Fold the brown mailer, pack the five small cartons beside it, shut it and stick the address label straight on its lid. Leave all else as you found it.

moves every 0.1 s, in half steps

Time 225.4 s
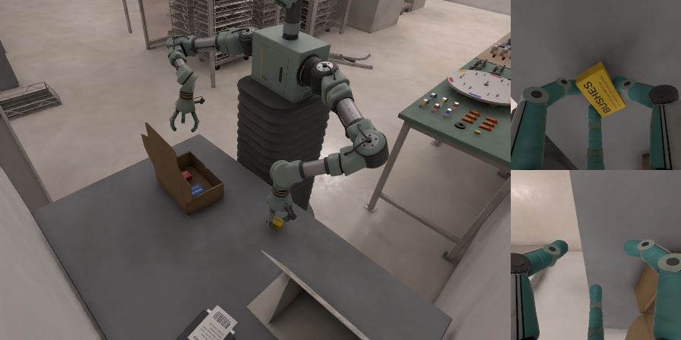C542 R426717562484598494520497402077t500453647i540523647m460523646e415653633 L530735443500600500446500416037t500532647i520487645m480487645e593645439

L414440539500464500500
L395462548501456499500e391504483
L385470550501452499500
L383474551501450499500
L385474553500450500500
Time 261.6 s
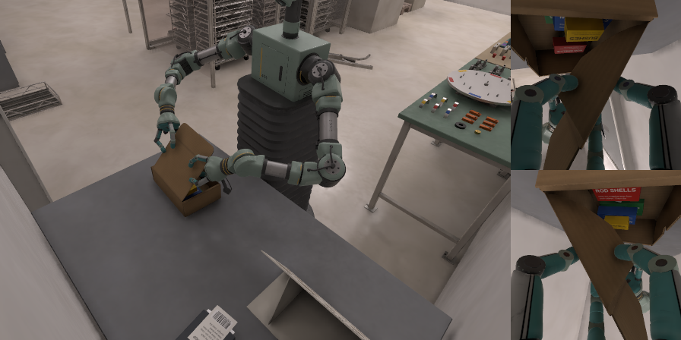C542 R423707507519553417597476506050t500471647i530517647m470519647e420670625 L453707471423554533476524406047t500530647i529483647m473483647e569675446

R488522524538512475500t500502500i497498499m502497499 L520520486516490460500
R488520521536510474500t500501500 L520520483519490460500t500499500i495503499m502502500
R486520520536508474500t500497501i498500500 L518518481518492459500t500505501i501499501m495497502
R482512516535506475500t500495500 L515520479518492459500t500509502i504497501m491495502
R482510513532506478500t500494500i502502500m498501500 L512518479516494463500t500510503m492495502
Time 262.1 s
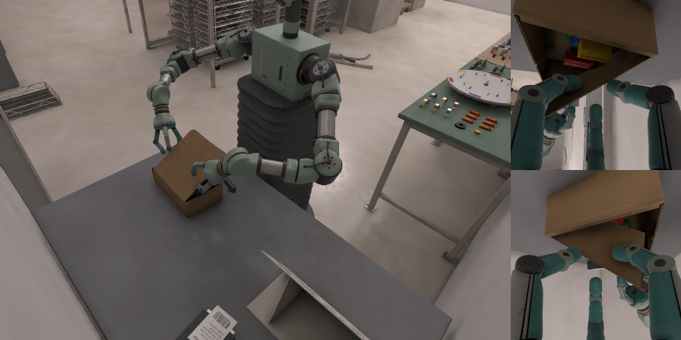C542 R420713512524570433591459490047t500470647i528516647m472516646e417665621 L457712467439570536493540409039t500524644i528485647m477487646e564670443

R486506509525504483500t500495500m498502500 L508514483515496470500t500513503i502497500m493496501
R490504504520504488500t500496500i503501500m497502500 L505508489510496479500t500510502
R493504504514502491500t500496500i503502500m497502500 L503502491507498484500t500506500i504498500m495497500
R494504506513502493500t500496500i504502500m496502500 L503502494504498487500t500502500
R494504503511500494500t500496500i504502500m496502500 L501502496505498489500t500502500i504498500m495497500
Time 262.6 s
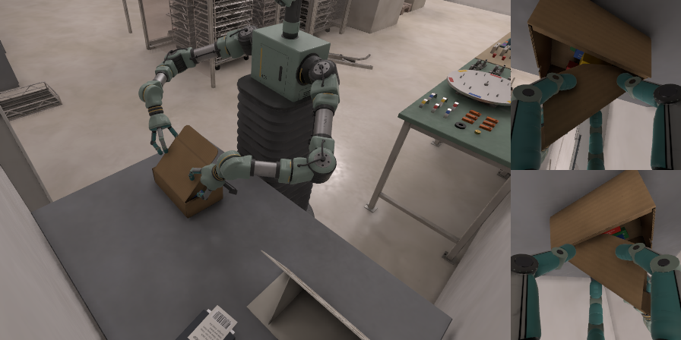C542 R417714513530576442586453482057t500463647i531518647m468519647e416663616 L458715464449577539502547412057t500538647i531482647m469482647e559667443

R494504503511500494500m497502500 L500502494504500490500t500501500m497498500
R496502501507500496500t500499500 L501502496503500491500m499499500
hold
Rm501499500
Rm502499500
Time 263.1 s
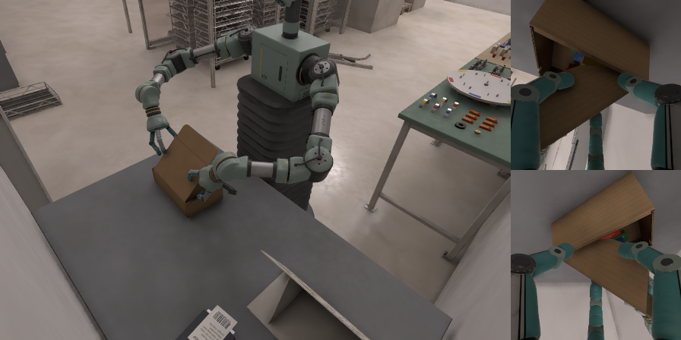C542 R416715514532578447584451479065t500461647i534520647m463521647e415662613 L458715463454579541506549413063t500539647i534481647m465480647e556666443

Rm503498500
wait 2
Rm504498500
R500500503 L500498500
Rm504498499
hold
R501500501m504497499 L501498501
Rm504497499
hold
Rm505497500
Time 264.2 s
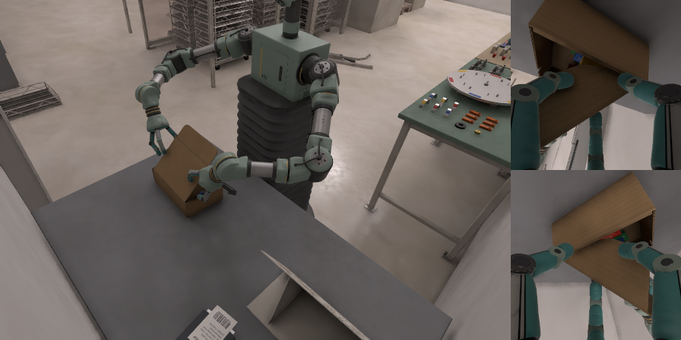C542 R416715513532578447584451479064t500461647i534520647m465520646e415662613 L458716463454579541506549413063t500539647i534481647m466480647e556666443

R495494511 L510494493
R482488527 L522486477
R467480543 L536480463
R461474551m503499499 L543474453
R480464555499496501500t500505500i496497500m500501500 L539474460507496496500t500494500i495503500
